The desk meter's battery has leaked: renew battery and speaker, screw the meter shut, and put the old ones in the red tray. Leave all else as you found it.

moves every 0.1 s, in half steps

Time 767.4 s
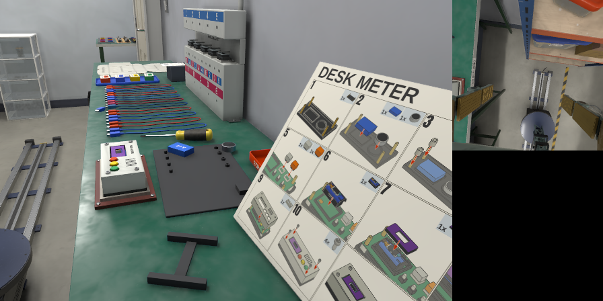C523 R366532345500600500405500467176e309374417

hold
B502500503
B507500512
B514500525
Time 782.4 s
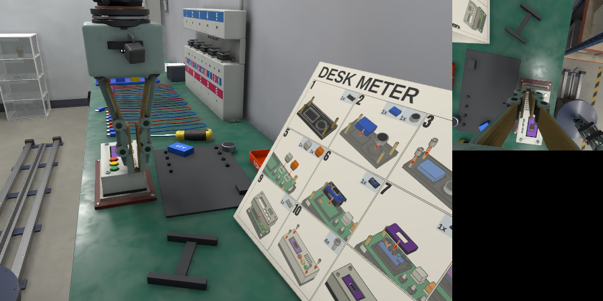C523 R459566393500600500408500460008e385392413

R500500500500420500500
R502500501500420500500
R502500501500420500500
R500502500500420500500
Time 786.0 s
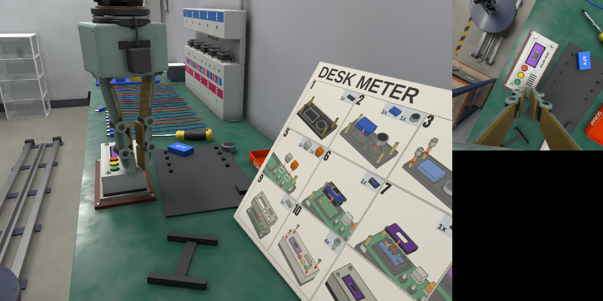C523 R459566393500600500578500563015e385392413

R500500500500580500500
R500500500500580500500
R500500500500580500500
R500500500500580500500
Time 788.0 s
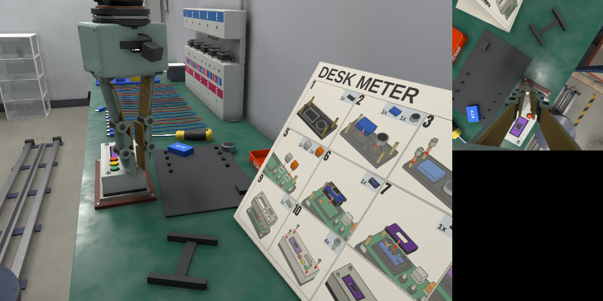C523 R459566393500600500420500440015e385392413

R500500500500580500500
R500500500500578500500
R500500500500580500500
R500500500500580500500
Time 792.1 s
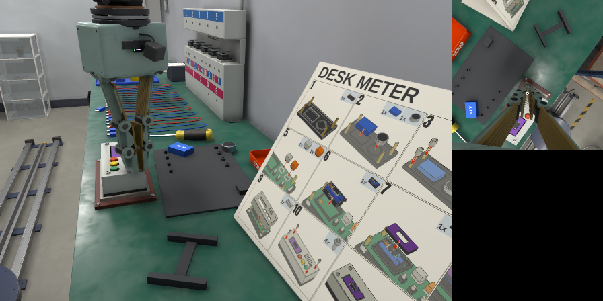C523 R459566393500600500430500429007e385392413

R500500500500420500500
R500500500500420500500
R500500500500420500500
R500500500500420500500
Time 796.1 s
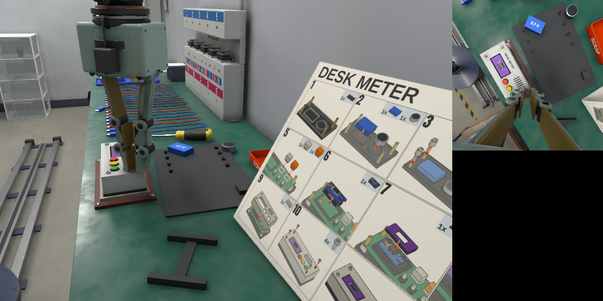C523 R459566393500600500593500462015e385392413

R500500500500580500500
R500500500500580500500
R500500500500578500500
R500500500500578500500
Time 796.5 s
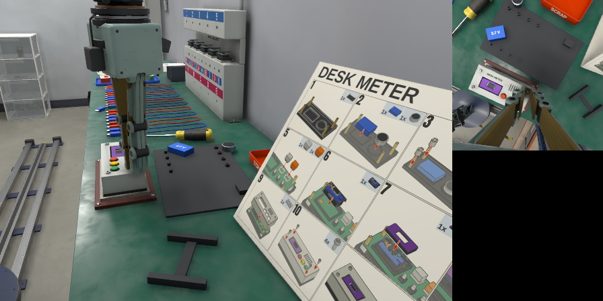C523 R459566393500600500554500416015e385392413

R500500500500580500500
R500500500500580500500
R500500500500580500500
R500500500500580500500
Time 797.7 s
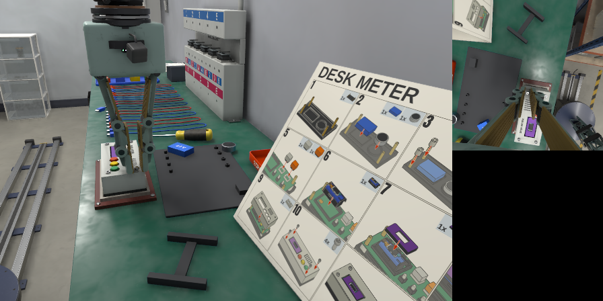C523 R459566393500600500404500470015e385392413

R500500500500580500500
R500500500500580500500
R500500500500580500500
R500500500500578500500
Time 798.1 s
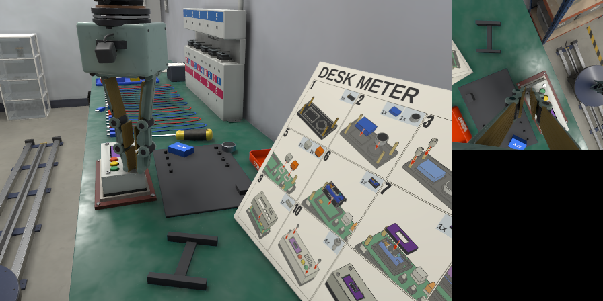C523 R459566393500600500405500531015e385392413

R500500500500578500500
R499500502500580500500
R499500502500580500500
R500500500500580500500
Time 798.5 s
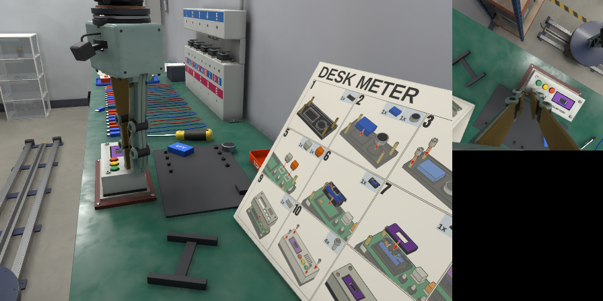C523 R459566393500600500440500580015e385392413

R501500498500580500500
R500500500500578500500
R500500500500568500500
R500500500500538500500
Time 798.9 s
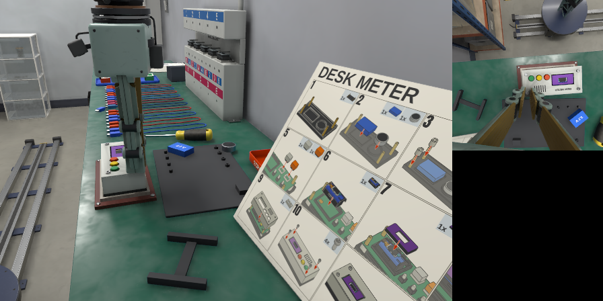C523 R459566393500600500494500600015e385392413

R500500500500512500500
hold
R500500500500498500493
hold
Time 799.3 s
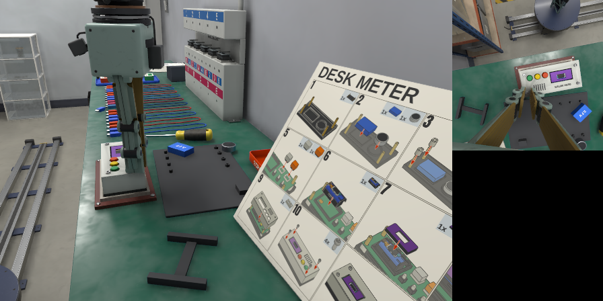C523 R459566393500600500499500600015e385392413

hold
hold
hold
hold
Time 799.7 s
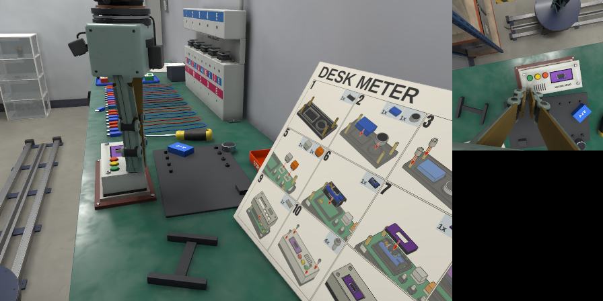C523 R459566393500600500499500600008e385392413

R500500500500490500497
R500500500500460500500
R500500500500432500500
R500500500500422500500
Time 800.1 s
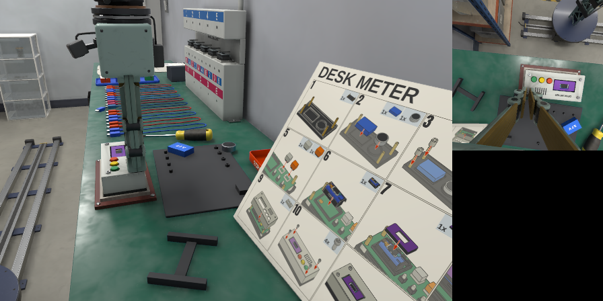C523 R459566393500600500464500593007e385392413

R500500500500420500500
R500500500501420498500
R500500500501420498500
R500500500500420500500
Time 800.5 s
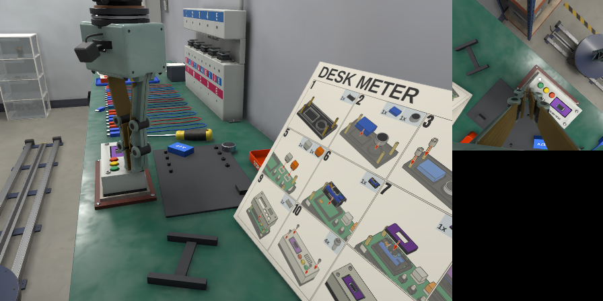C523 R459566393500600501417500555007e385392412

R500500500500420500500
R500500500500420500500
R500500500498420499500
R500500500498420499500
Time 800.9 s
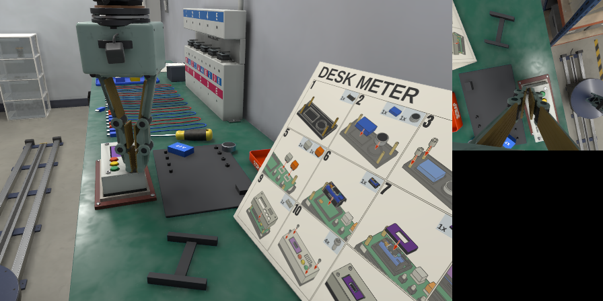C523 R459566393500600500400500496007e385392413

R500500500500422500500
R500500500500422500500
R500500500500420500500
R500500500500420500500
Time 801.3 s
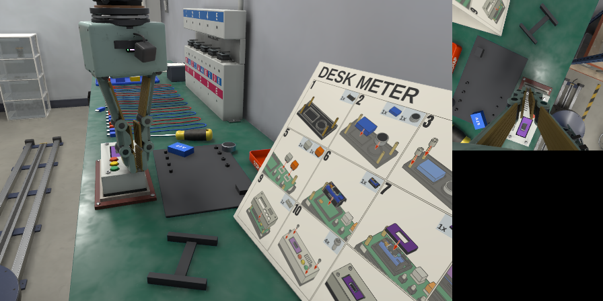C523 R459566393500600500420500440007e385392413

R500500500500420500500
R500500500500420500500
R500500500500420500500
R500500500500420500500
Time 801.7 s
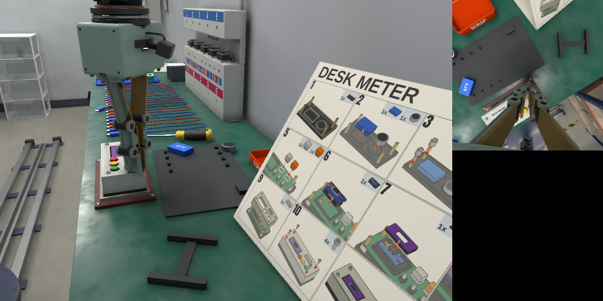C523 R459566393500600500470500405007e385392412

R500500500498422499500
R500500500498422499500
R500500500500420500500
R500500500500420500500
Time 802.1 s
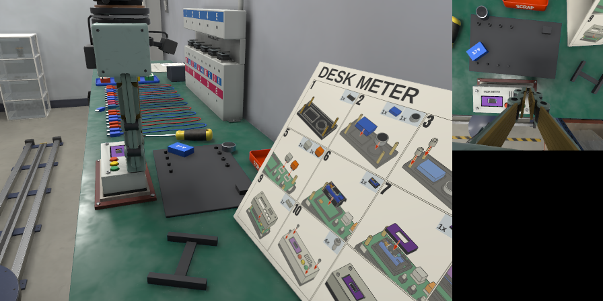C523 R459566393500600500530500405007e385392413

R500500500500420500500
R500500500500420500500
R501502498500422500500
R500500500500422500500
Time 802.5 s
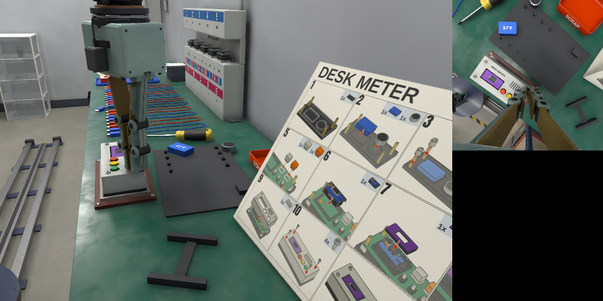C523 R459566393500600500579500439007e385392413

R500500500500420500500
R500500500498420499500
R500502500498420499500
R500500500500420500500
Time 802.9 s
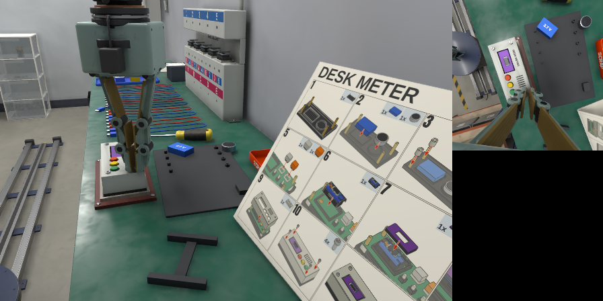C523 R459566393500600500600500497007e385392413

R500500500500422500500
R500500500500422500500
R500500500500420500500
R500502500500420500500
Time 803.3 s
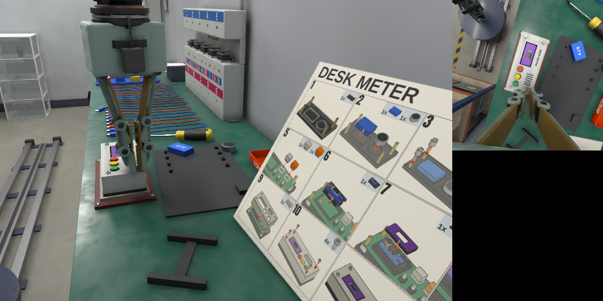C523 R459566393500600500584500555007e385392413

R500500500500420500500
R500500500500420500500
R500500500500436500500
R500500500500468500500
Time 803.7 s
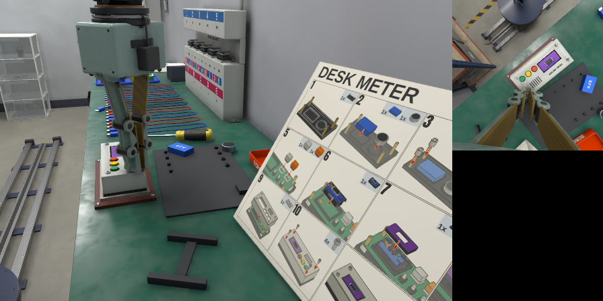C523 R459566393500600500545500589007e385392413

hold
hold
R500500500500502500510
hold
hold
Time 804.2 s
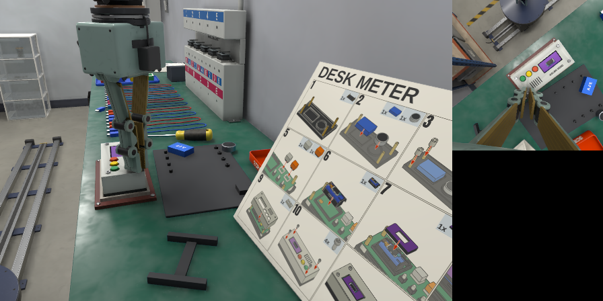C523 R459566393500600500545500589010e385392413

hold
hold
R500492500
R500484500500502500500
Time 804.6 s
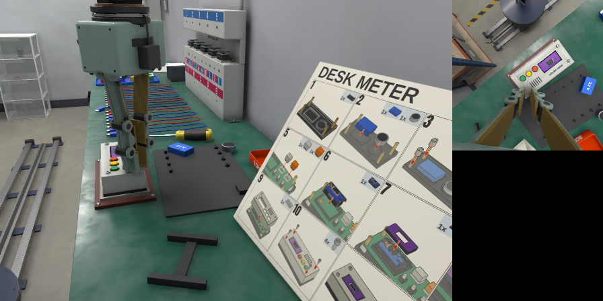C523 R459565393500600500545500589018e385391413

R498484504500520500500
R497490510500542500500
R494494517500558500500
R491494522500570500500
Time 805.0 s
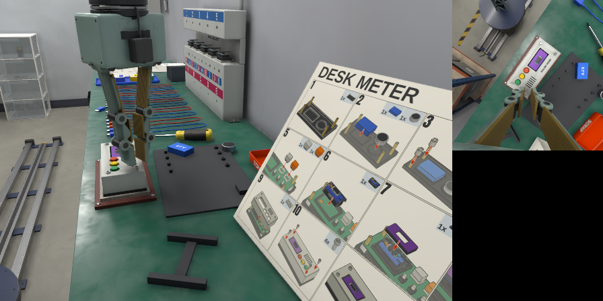C523 R458563396500600500573500568018e383389414

R491496527500574500500
R493498528500576500500
R491500527502576501500
R491500527502576501500
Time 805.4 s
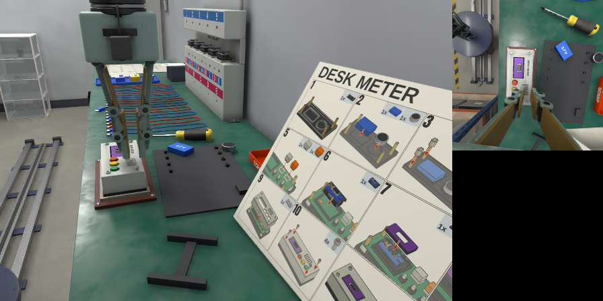C523 R456562402501600500599500516018e382387418

R491500527502576501500
R490500529500574500500
R491500527500574500500
R491500527502576501500
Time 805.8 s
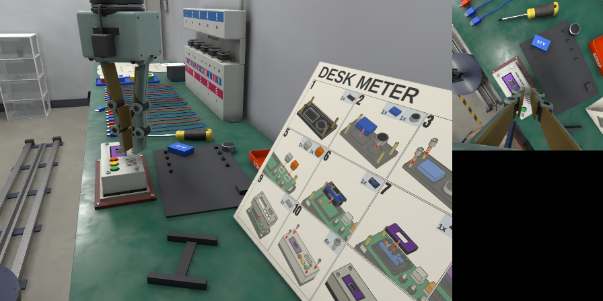C523 R454562408501600499592499460018e381386422

R492500525502576501500
R491500527502574501500
R490500529502574501500
R489500526502576501500
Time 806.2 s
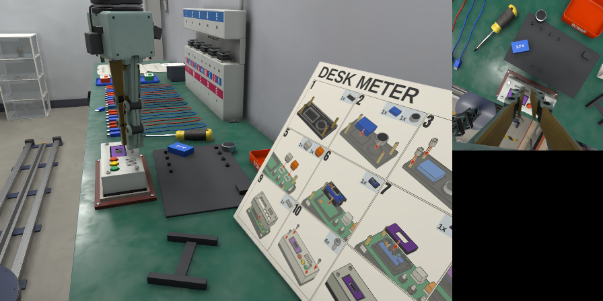C523 R452562414500600500554500416018e380385425

R491500527500576500500
R491500527500576500500
R491500527502574501500
R492500525502574501500
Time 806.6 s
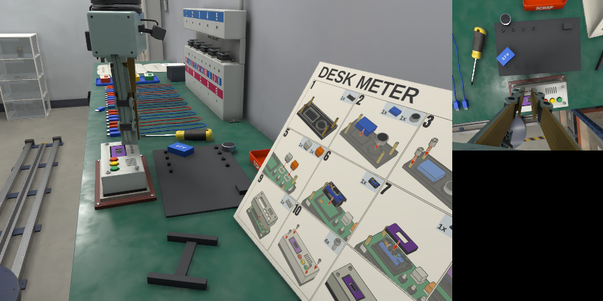C523 R450562420500600500499500400018e379384428

R492500525502576501500
R491500527502576501500
R491502527500574500500
R492504525500574500500
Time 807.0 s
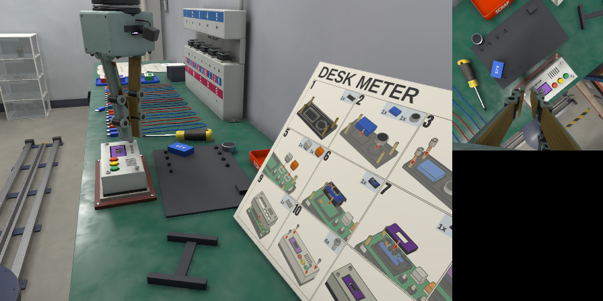C523 R448563426500600499445500417018e379383432

R493506519502566501500
R495508511502554501500
R498514508502532501500
R500516504
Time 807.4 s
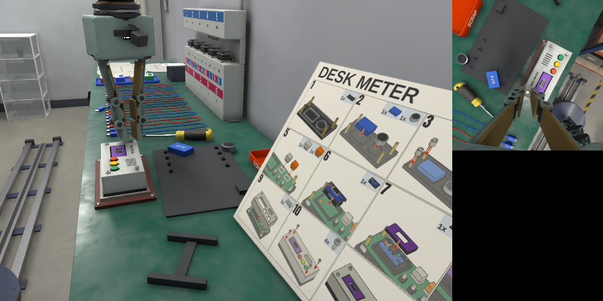C523 R447565428500600500420500440018e380383433

R500514500
R501508498500500500482
R500504500
R500504500
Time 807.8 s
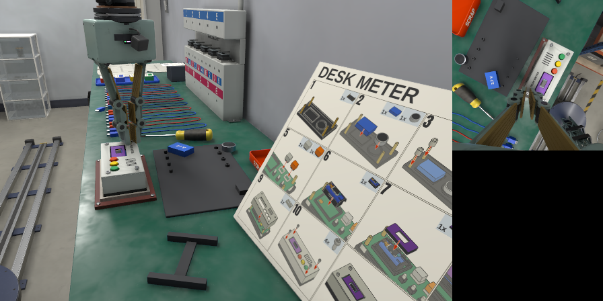C523 R447567428500600500420500440008e381385433

hold
hold
hold
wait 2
R500502500500464500500
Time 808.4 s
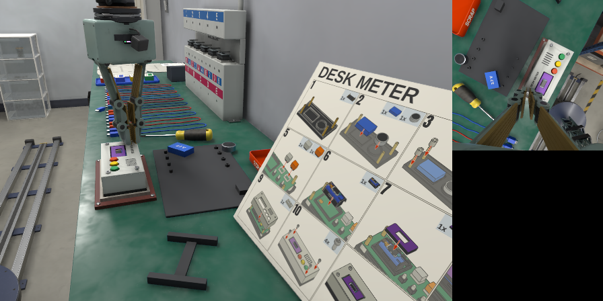C523 R447567428500600500422500437007e381385433

R500502500500430500500
R500502500500420500500
R500502500500418500500
R500502500500418500500
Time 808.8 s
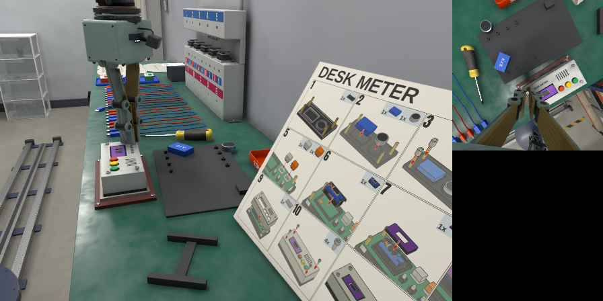C523 R447567428500600500472500404007e381385433

R500502500500418500500
R500502500500418500500
R500502500500418500500
R500502500500418500500
